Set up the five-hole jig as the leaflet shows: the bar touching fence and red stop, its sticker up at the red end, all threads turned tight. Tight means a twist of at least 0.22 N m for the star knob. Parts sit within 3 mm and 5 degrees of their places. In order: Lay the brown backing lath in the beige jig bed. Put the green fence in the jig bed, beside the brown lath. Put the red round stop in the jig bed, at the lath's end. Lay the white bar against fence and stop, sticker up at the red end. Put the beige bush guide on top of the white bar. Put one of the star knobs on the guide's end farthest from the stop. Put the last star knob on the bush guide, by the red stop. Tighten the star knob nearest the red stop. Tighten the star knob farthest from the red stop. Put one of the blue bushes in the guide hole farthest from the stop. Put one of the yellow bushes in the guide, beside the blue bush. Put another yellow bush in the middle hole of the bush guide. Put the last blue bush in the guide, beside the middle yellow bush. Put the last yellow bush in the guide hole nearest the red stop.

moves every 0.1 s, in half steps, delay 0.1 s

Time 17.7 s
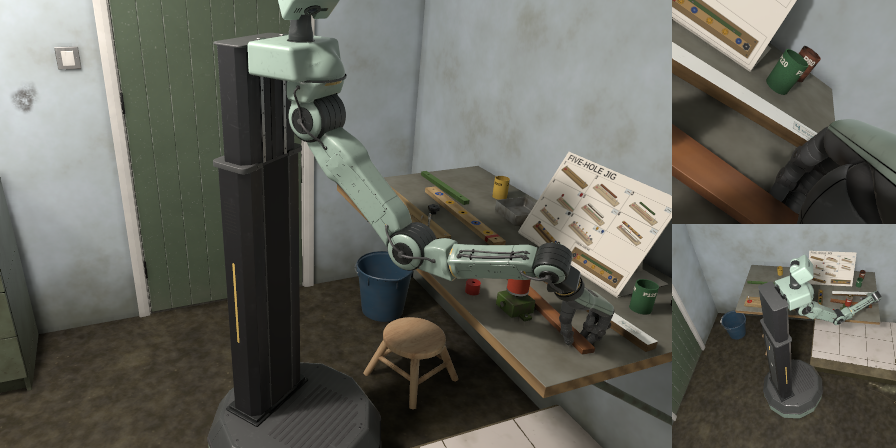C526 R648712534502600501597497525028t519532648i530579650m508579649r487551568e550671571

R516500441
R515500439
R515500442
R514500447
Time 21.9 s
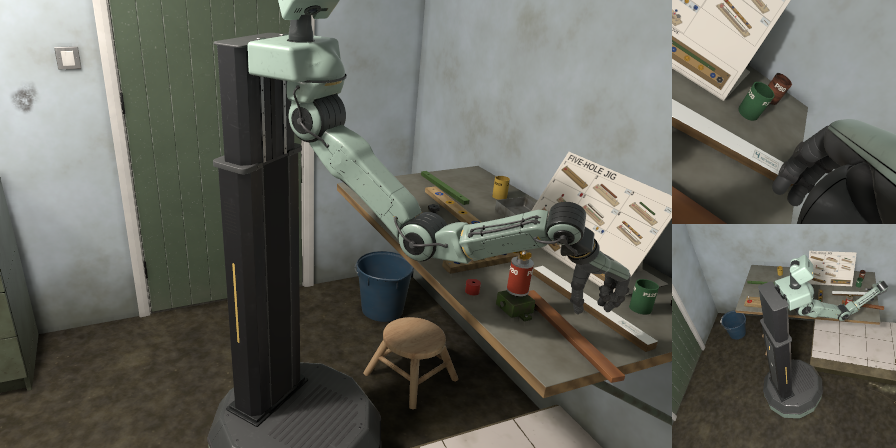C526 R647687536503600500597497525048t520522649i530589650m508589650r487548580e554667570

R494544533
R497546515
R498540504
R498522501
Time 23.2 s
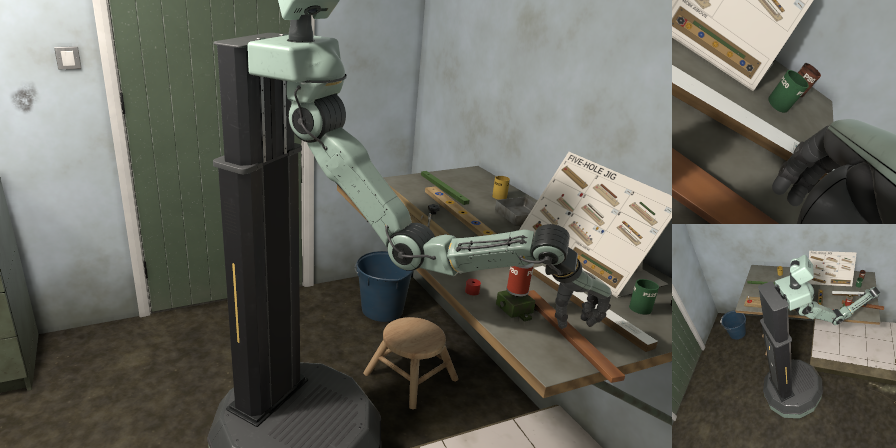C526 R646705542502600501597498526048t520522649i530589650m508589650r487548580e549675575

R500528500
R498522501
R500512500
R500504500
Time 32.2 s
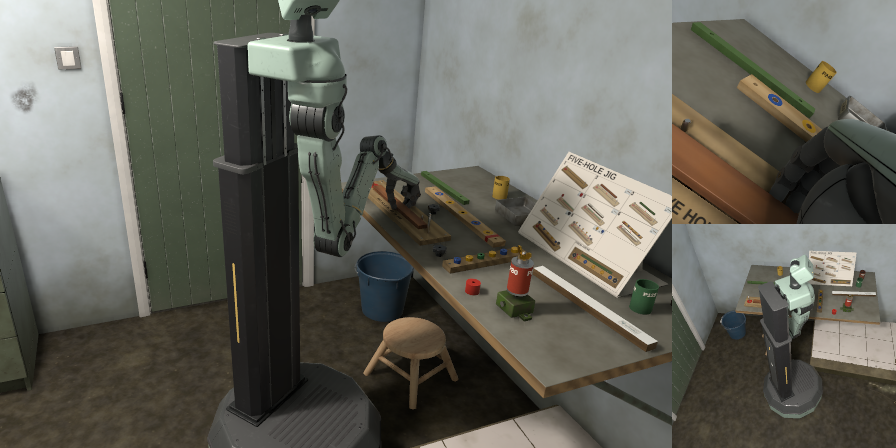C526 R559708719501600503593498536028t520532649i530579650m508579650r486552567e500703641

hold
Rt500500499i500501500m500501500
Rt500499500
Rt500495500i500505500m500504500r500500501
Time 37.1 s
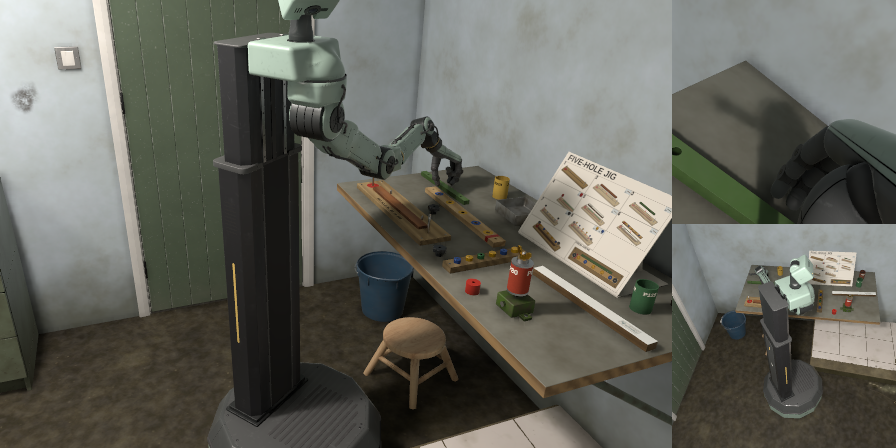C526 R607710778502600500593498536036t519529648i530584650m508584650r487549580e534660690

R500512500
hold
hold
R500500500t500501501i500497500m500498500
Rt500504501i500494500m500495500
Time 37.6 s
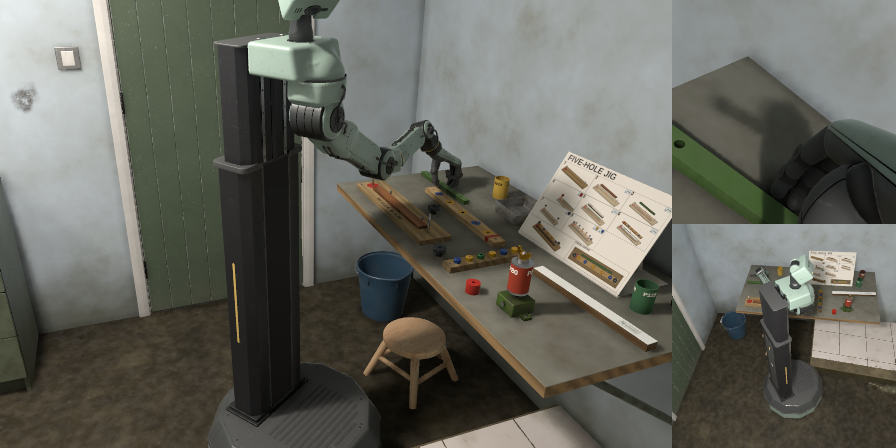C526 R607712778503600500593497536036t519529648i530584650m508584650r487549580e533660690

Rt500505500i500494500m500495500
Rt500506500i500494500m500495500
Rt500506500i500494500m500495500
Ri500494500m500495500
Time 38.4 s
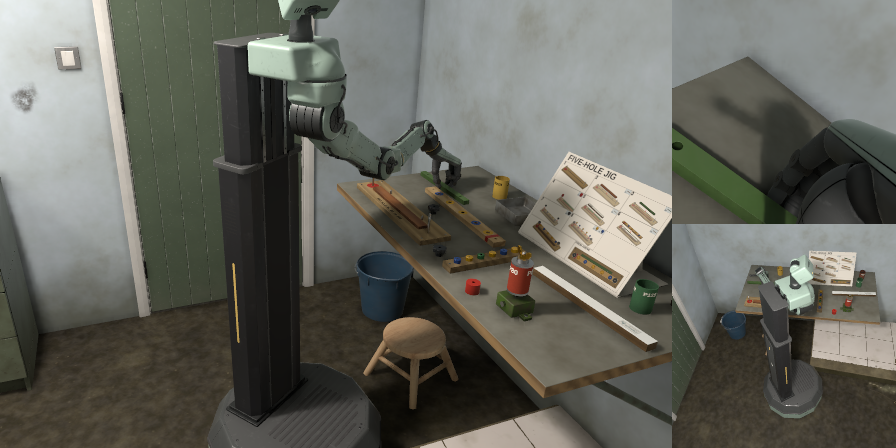C526 R607712778502600500593497536020t519535649i531574651m508575650r487549580e534660690

Rt504535487i497483493m499486493
Ri497482493m499485493r500500497
Rr500500497
Rr500500497
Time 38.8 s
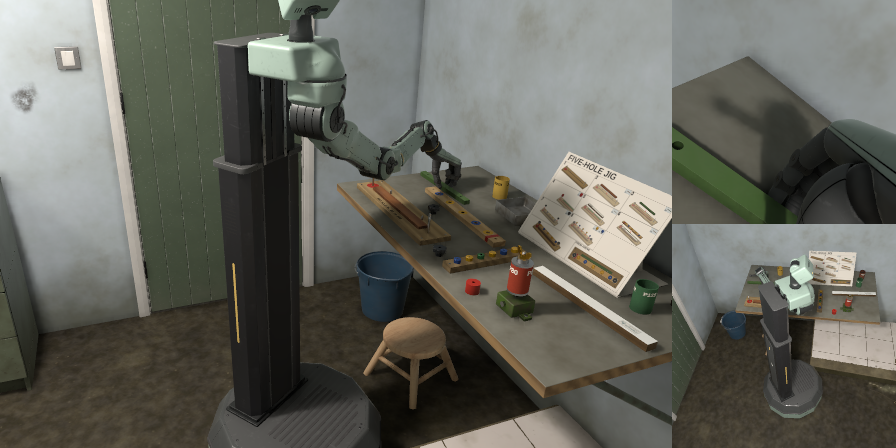C526 R607712778502600500593498536018t519537649i531574650m508574650r487549574e533660690

Rr500501497
Rr500501497
R500492500e500494500
R500478500r500501497e500482500
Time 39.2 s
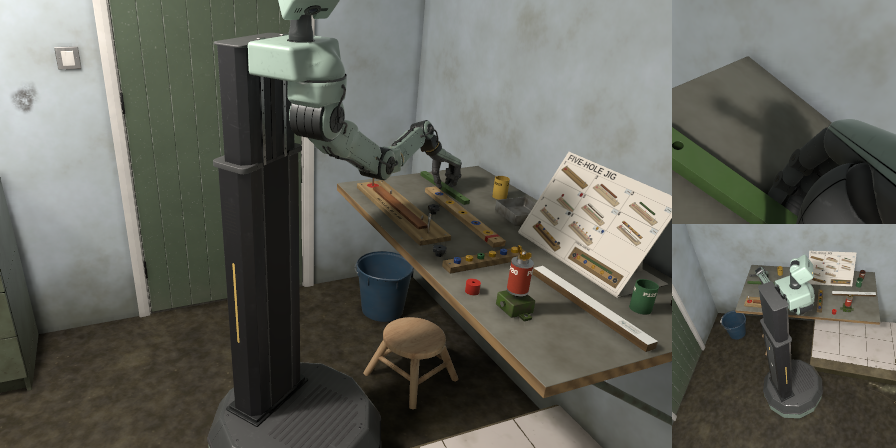C526 R607712778502600500593498536018t519537649i531574650m508574650r487550571e534660690

R500464500e500470500
R499454498e500464500
R499450498r500501499e500462500
R500456500e500462500
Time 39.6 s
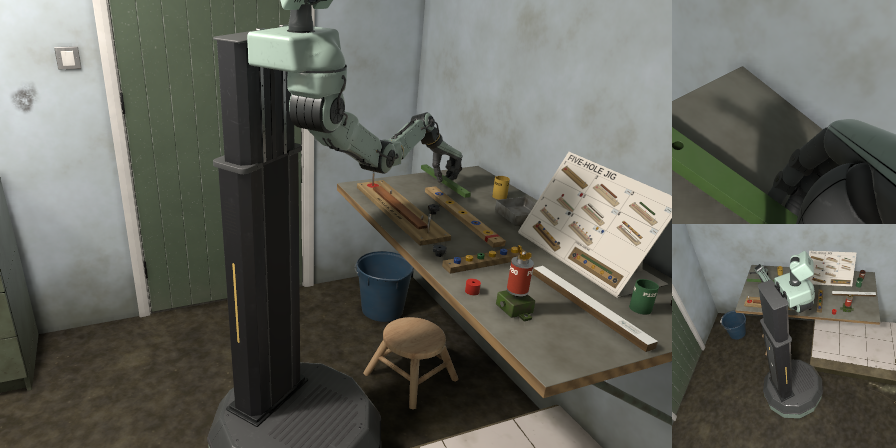C526 R607704778503600501593497536018t519537649i531574650m508574650r487550568e534655690

R500464500e500464500
R500468500e500464500
R500464500e500464500
R499464498e500464500
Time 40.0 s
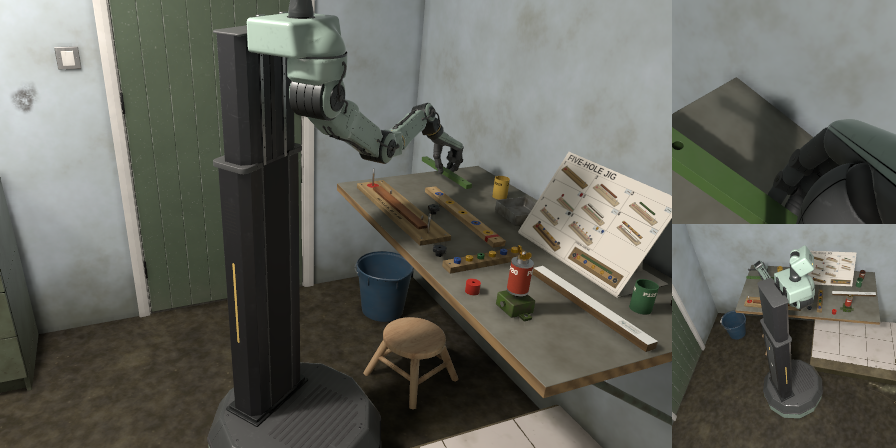C526 R607695778503600500593497536018t519537649i531574650m508574650r486551568e534644690

R499462498e499462498
R500460500e500460500
R500462500e500462500
R500464500e500462500
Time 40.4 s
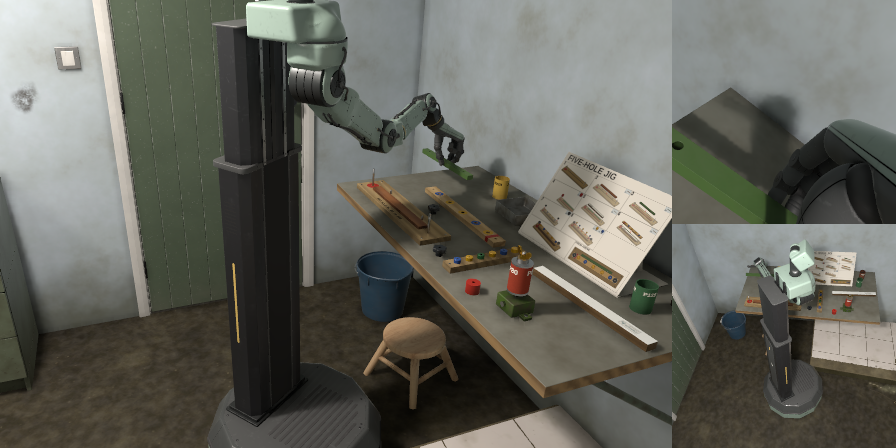C526 R607687778503600501593497536018t519537649i531574650m508574650r486551568e534638690

R500462500e500462500
R500462500e500462500
R499472498e500464497
R499486498e500476497
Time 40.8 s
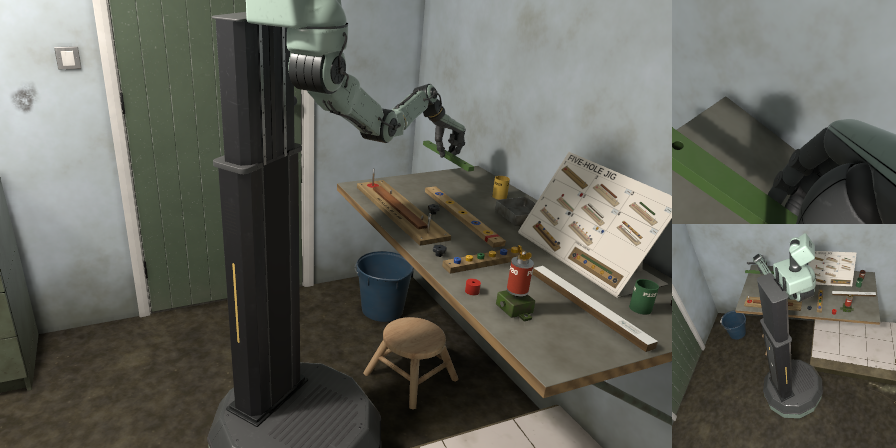C526 R607679778503600501593497536018t519537649i531574650m508574650r486551568e534628690

hold
hold
hold
hold
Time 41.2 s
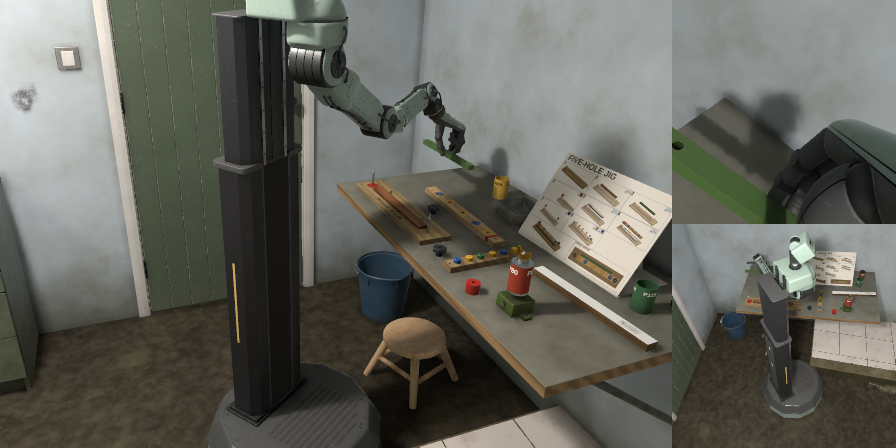C526 R607679778502600500593498536018t519537649i531574650m508574650r486551568e533627690

R490496488
R479496474
R467496460
R460494450
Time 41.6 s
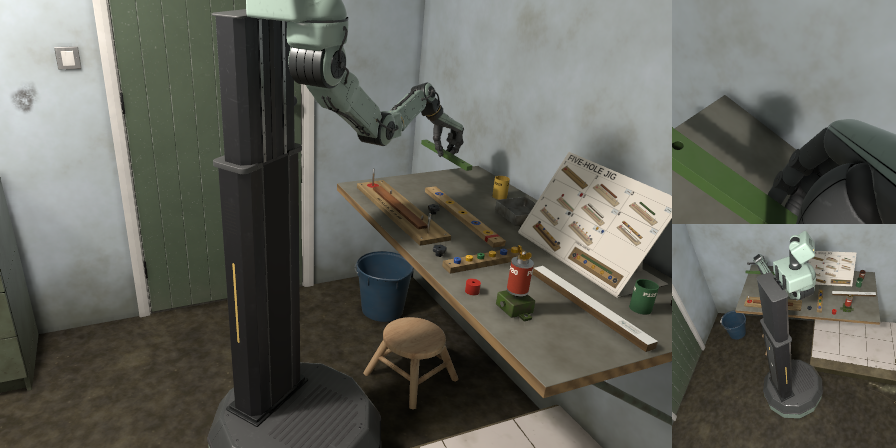C526 R603678773503600501593497536018t519537649i531574650m508574650r486551568e530635685

R452496441497500500500
R447496435
R443496430496502501500
R441496427
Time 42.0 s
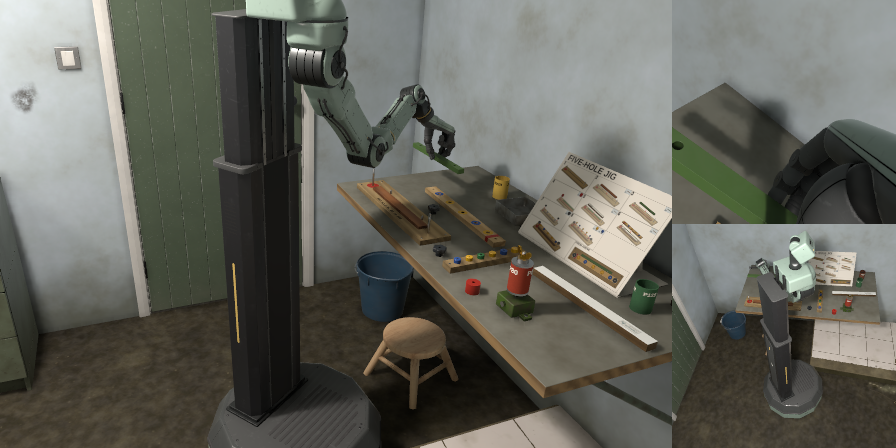C526 R591677759503600500593497536018t519537649i531573650m508574650r486551568e522648674

R440498425
R440500425496502501500
R441506427
R441512427496500501500
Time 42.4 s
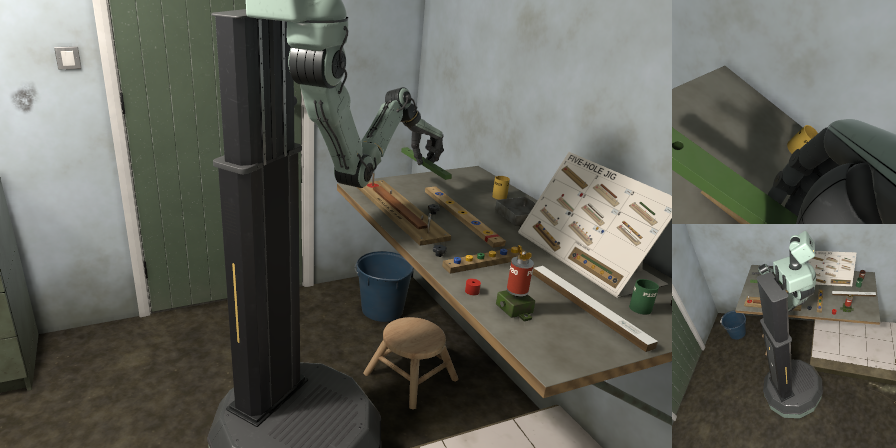C526 R580677745504600499594497535018t519537649i531573650m508574650r486551568e515657665

R442522429496500501500
R446532433496502501500
R455548444496502501500
R467562460496500501500
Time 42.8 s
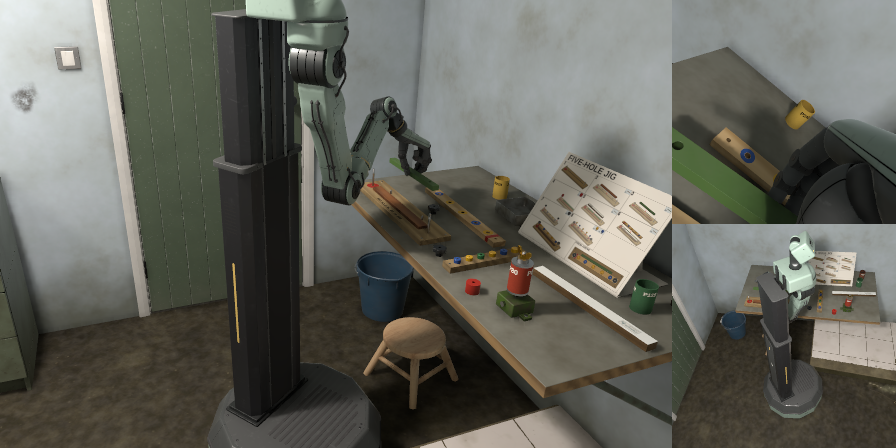C526 R568682730504600497594497534018t519537649i531573650m508574650r486551568e505665651

R481566477
R492562491
R497550497
R500536500
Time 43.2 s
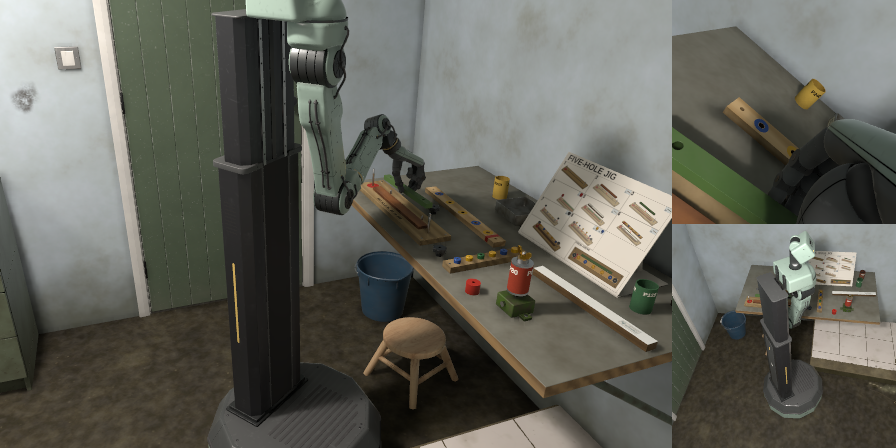C526 R564697725503600495594498534018t519537649i531573650m508574650r486551568e500669640

R500520500
hold
hold
hold
R500504500
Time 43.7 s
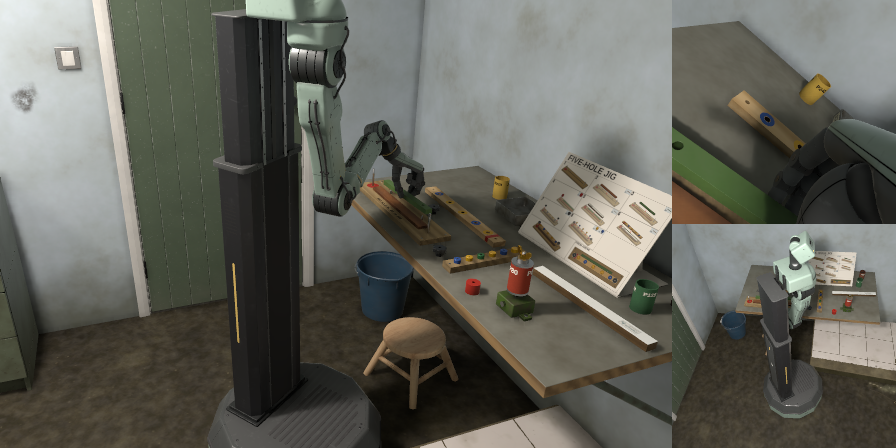C526 R564700726503600495594498534018t519537649i531573650m508574650r486551568e499669640

R503510500
R503508500
hold
R500502500
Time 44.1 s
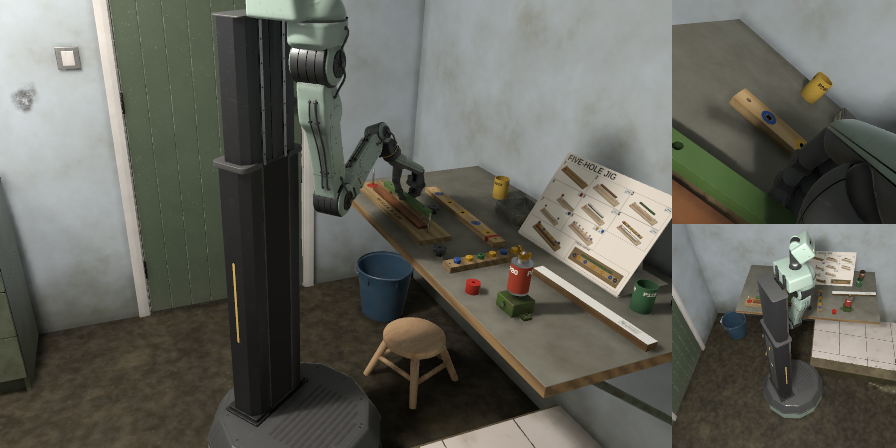C526 R564702726503600495594499534018t519537649i531573650m508574650r486551568e499669640

R500504500
R499506498
R499506498
R500508500
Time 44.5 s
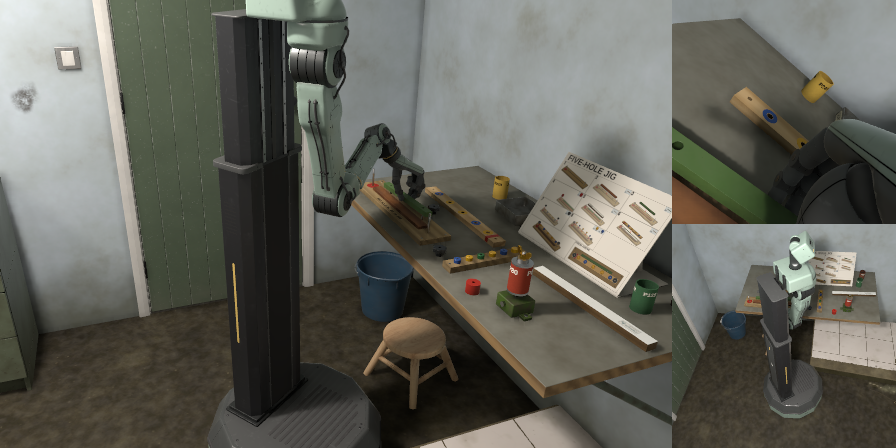C526 R564703725503600495594498534018t519537649i531573650m508574650r486551568e499669639

R500506500
hold
R500500500
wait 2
R500500500
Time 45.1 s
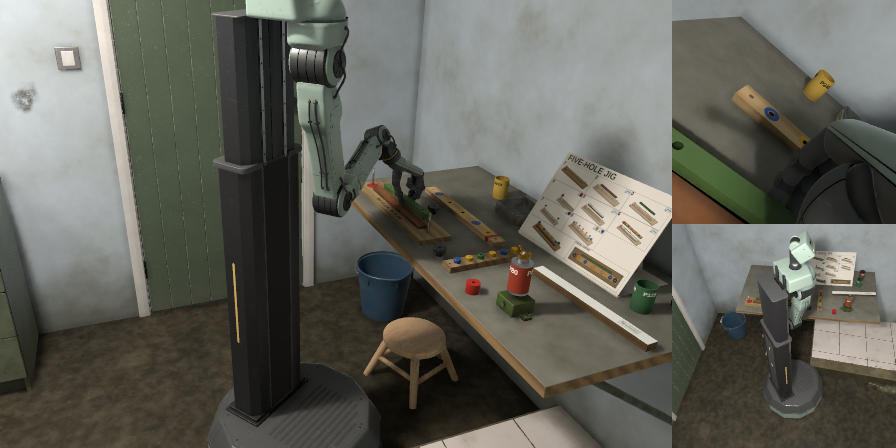C526 R564704725503600495594498534018t519537649i531573650m508574650r486551568e499670639

R500500500503500500500
hold
hold
R500502500501500502500
R502504499
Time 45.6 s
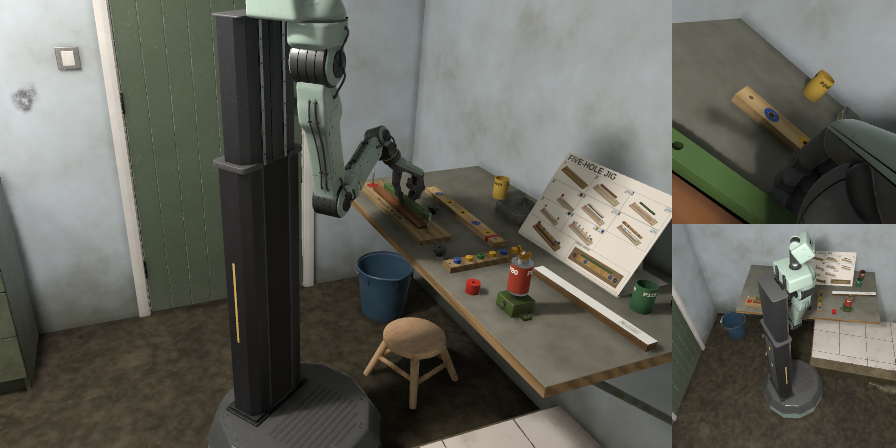C526 R564704726503600497594498534018t519537649i531573650m508574650r486551568e499670638

R502502499501500502500
R502500499503498500500
R499500498503500500500
hold
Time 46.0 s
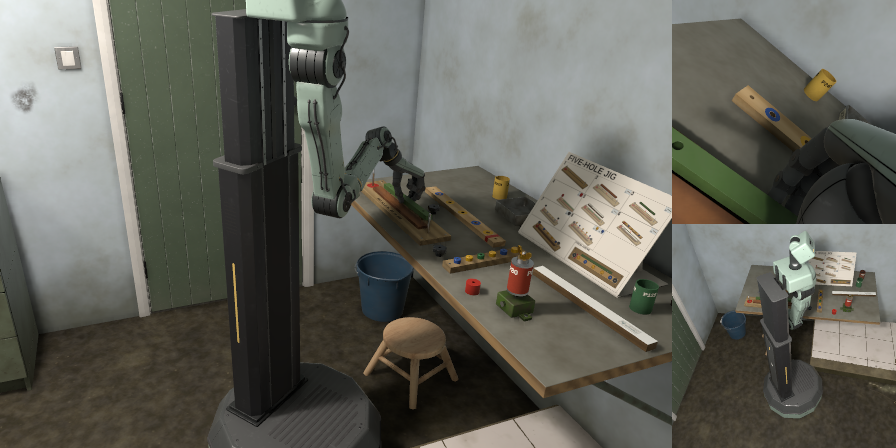C526 R565705726502600498594499535018t519537649i531573650m508574650r486551568e499670638

R497500500500502500500
R499500498
R500500500501500502500
R502502499
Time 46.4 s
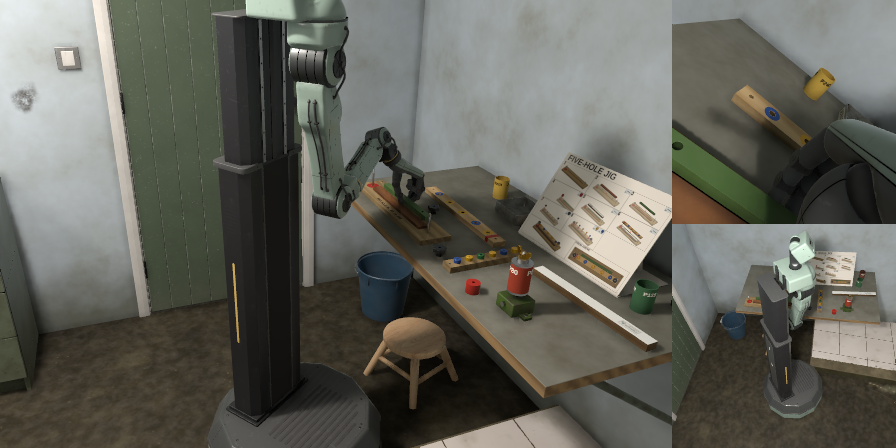C526 R564705725502600499594499534018t519537649i531573650m508574650r486551568e499670637

hold
R500500500502500499500
hold
hold
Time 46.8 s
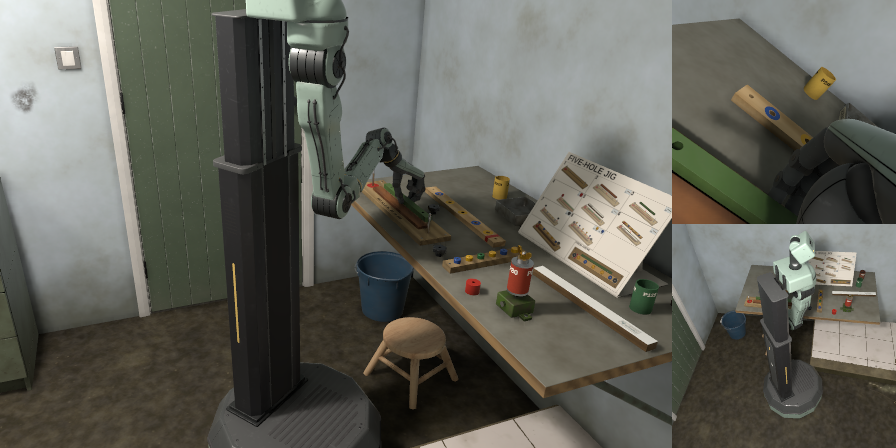C526 R564705725502600500594499534018t519537649i531573650m508574650r486551568e499670637

Rt504526491i498486495m500489495
Rt501509498i499495499m500496499
Rt500499500i500501500m499500500
Rm499501500
Ri500501500
Rt500500499i500501500m500501500
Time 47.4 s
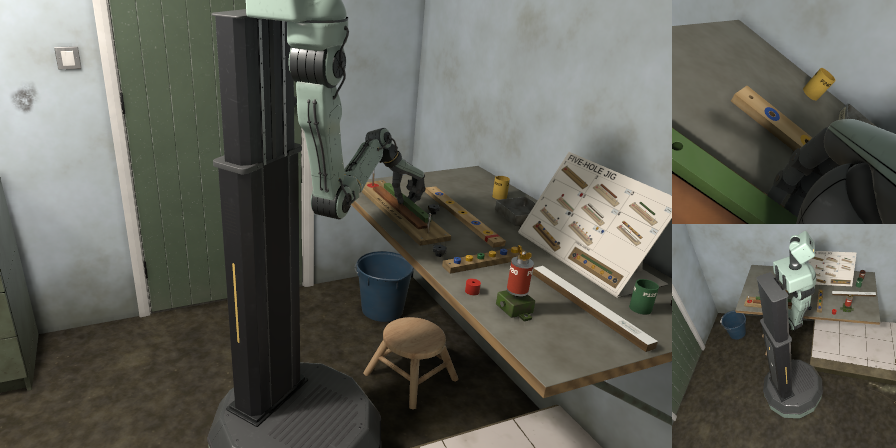C526 R564705725502600500594498534022t519534649i531575650m507576650r486551568e498670637

Rt500498500i500503500m500503500
Rt500494500i500507500m501507500r500499503
Rt501493500i500508500m501508500r500498507
Rm501505500r500497508
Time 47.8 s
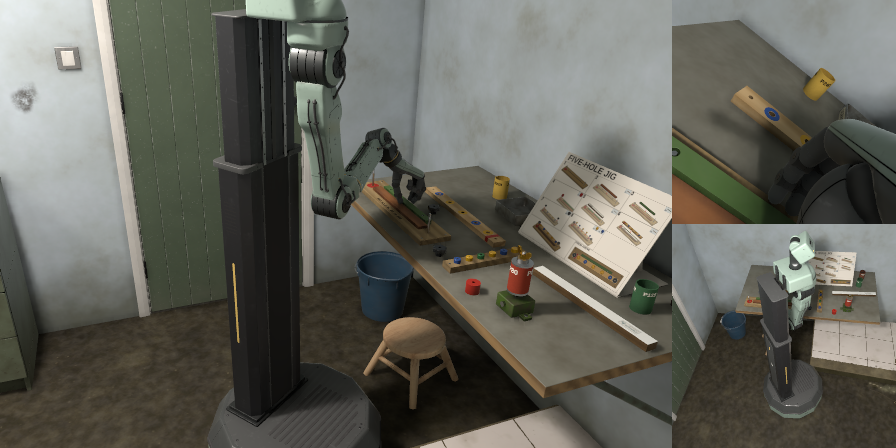C526 R564705725502600500594498534027t519533649i531579650m507579650r487551568e498670637

Rm500502500r500499507
Rr500500505
Rr500500503
hold
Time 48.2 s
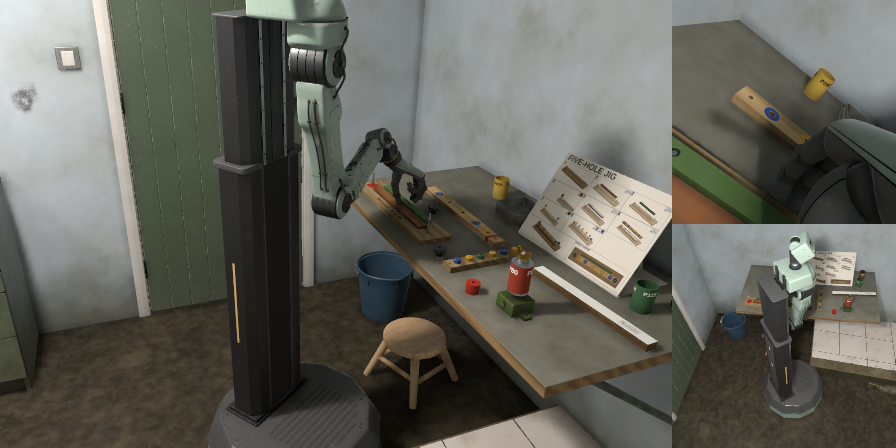C526 R564705725502600500594498534038t520528649i531584650m508584650r487549578e498670637

hold
R499484498t500501500
R499464498t500499500i500501500m500502500
R502446496t500495500i500505500m500505500
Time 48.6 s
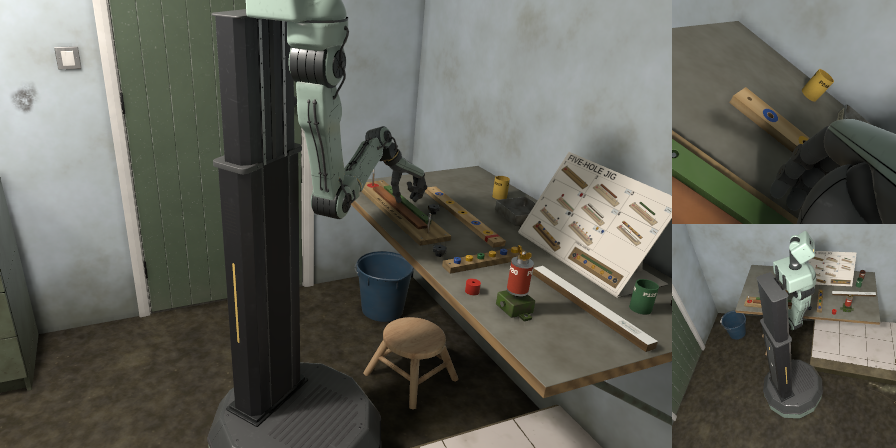C526 R564703725502600500594498534037t520528649i531584650m508584650r487548579e499670637

R504438486t500492500i500508500m500508500
R508438465498498501500
R513442443
R518450421500498500500
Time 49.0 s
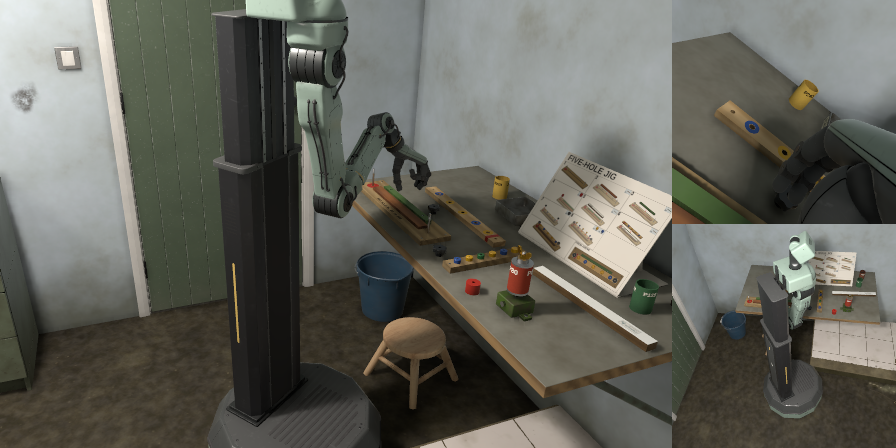C526 R566688718502600500594498535053t519520649i531592650m508592650r487548579e500670637

R521460408
R523470401500498500500
R523478399
R523482399
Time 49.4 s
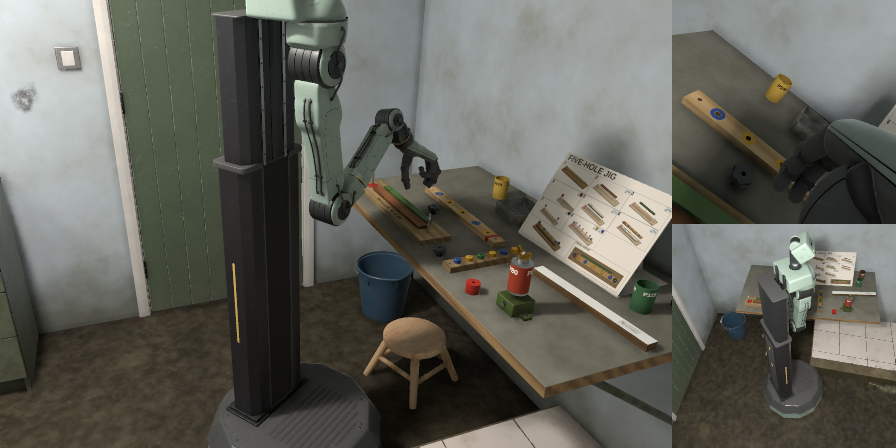C526 R571681697502600501593498536053t519520649i531592650m508593650r487548579e497672627

R523484399497498500500
R523486399
R523490399500498500500
R522492400500498500500
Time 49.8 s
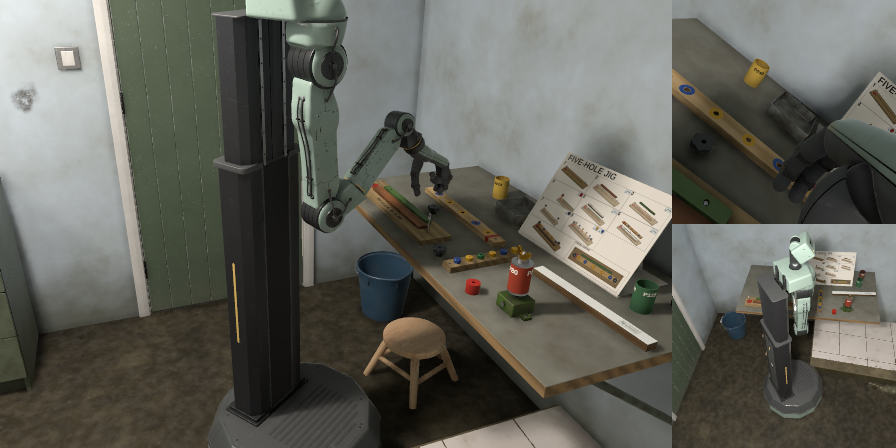C526 R575678677502600501593498538053t519520649i531592650m508593650r487548579e493672621

R522494403499498498500
R521496406
R523496407
R523498407497498500500
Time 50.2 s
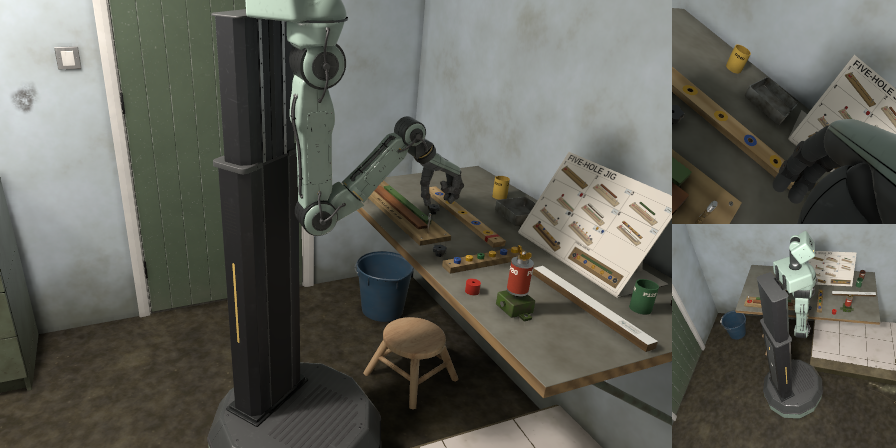C526 R580676653502600501592497539053t519520649i531592650m508593650r487548579e488672617

R521498408
R521500406498498501500
R523502407
R523504407499498498500
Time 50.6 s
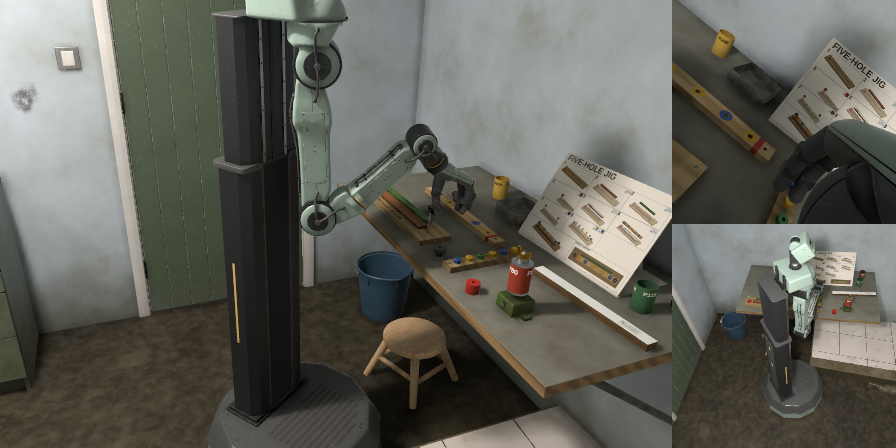C526 R585676632502600501591498541053t519520649i531592650m508593650r487548579e491672617

R522504403499498498500
R522510400
R523514399
R523520401498498501500
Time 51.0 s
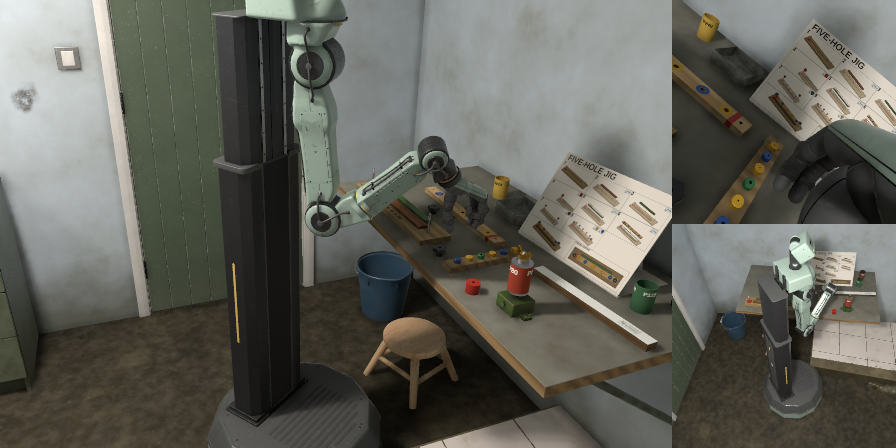C526 R590678610503600502591497542053t519520649i531592650m508593650r487548579e497672614

R523528404
R520540417
R513550440499500498500
R508552462
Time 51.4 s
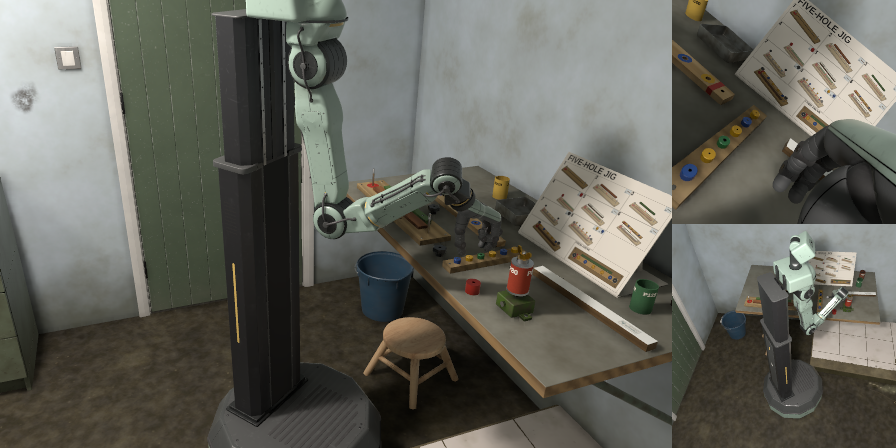C526 R594685593502600502590497543053t519520649i531592650m508593650r487548579e502671610

R505548483497500500500
R500536497
R498518501
hold
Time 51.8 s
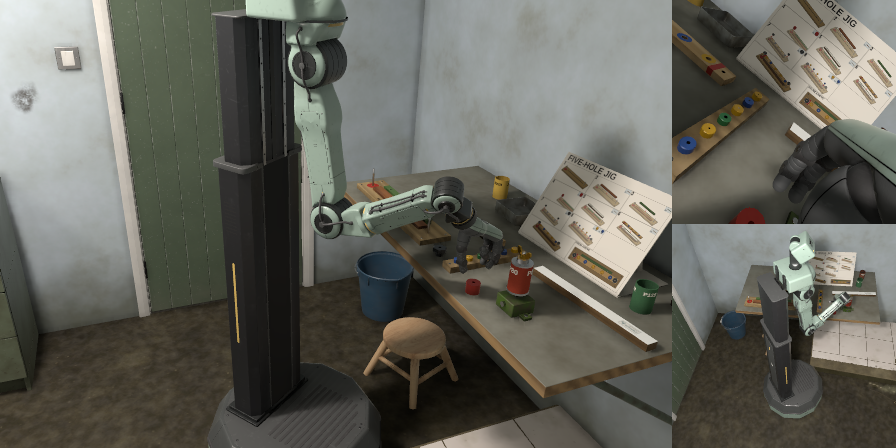C526 R594694590502600501590497543053t519520649i531592650m508593650r487548579e500672611

hold
R503512503
R506526508
R508536509
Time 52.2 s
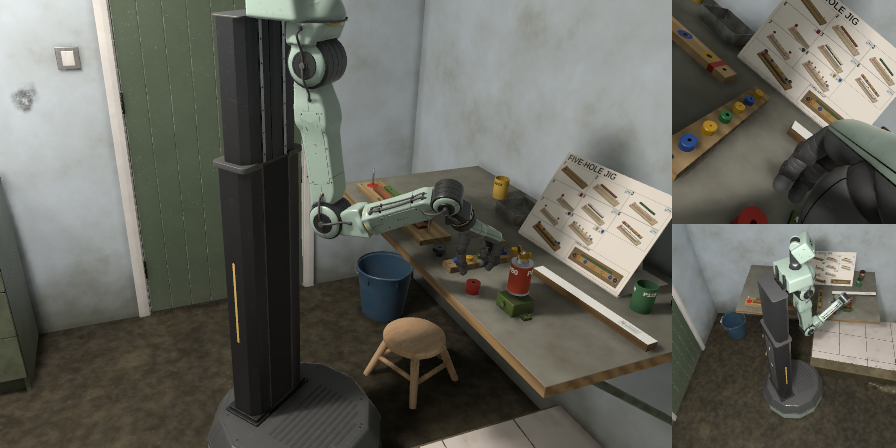C526 R595697590502600501590497543053t519520649i531592650m508593650r487548579e499672612

R508540509
R505540506
R503536503
R501530502
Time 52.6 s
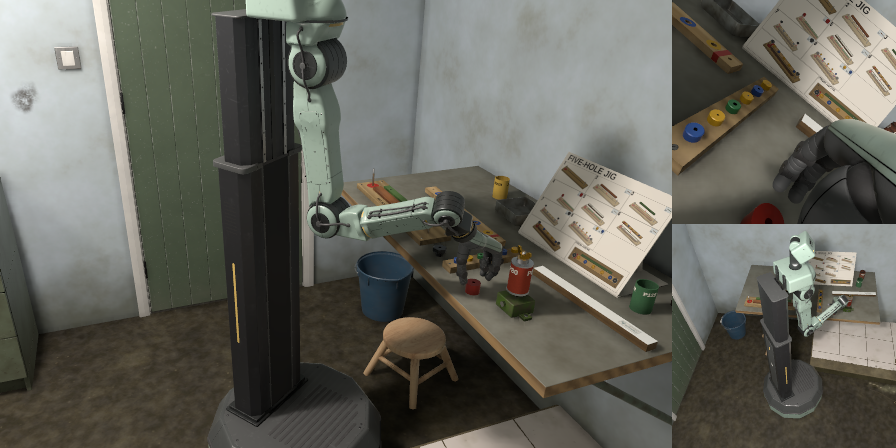C526 R596705592502600501590498543053t519520649i531592650m508593650r487548579e497672613

R498526501
R500516500
hold
hold
